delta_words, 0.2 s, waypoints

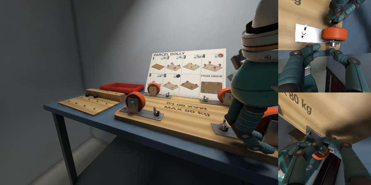R 277 100 203, -43 81 -40, 88 48 3, 4, tips 0 -13 145, 12 2 144, -12 16 147. L 220 107 124, 48 87 15, 84 -40 -37, 22, tips 0 21 145, 12 -19 146, -12 -19 147. Base. Camera 158, 0 25 97, 100 0 0

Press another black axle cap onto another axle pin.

R left 2 up 1 near 3 tipaway 0 close 4t500504498i500500500m500492498 L right 2 away 5 tipaway 1 open 1t500500500i500501500m500500500 B500500500
